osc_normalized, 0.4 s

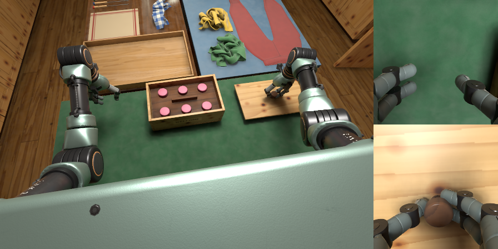R 532 -499 55, 0 0 -100, 0 -100 0, 15, tips 0 -17 146, 12 14 146, -12 18 147. L 564 256 144, 4 0 -100, 1 -100 0, 46, tips 0 32 146, 12 -31 147, -12 -31 146. Base. Camera 115 -11 769, 41 -6 -91, -15 -99 0

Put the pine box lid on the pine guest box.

[0.002, 0.001, 0.090, 0.000, 0.000, 0.000, 0.99, 0.000, 0.000, 0.000, 0.000, 0.000, 0.000, 0.000, 0.000, 0.000, 0.000, 0.000, 0.000, 0.000, 0.000, 0.000, 0.27, 0.000, 0.000, 0.000, 0.000, 0.000, 0.000, 0.000, 0.000, 0.000, 0.000, 0.000, 0.000]
